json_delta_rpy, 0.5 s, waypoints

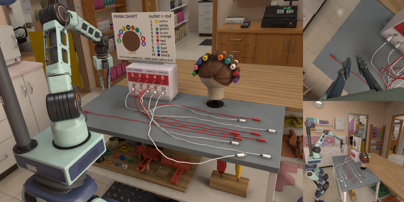R 540 204 148, 10 14 -99, 82 -57 0, 22. Base. Camera -585 -711 702, 79 43 -43, 45 -89 -8

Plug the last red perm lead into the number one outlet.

{"arm": {"position": {"x": -86.6, "y": 80.2, "z": -68.6}, "rotation": {"roll": 0.4, "pitch": 0.0, "yaw": 33.3}}, "base": {"forward": 0.1, "left": 0.0, "turn_left": 0.0}}
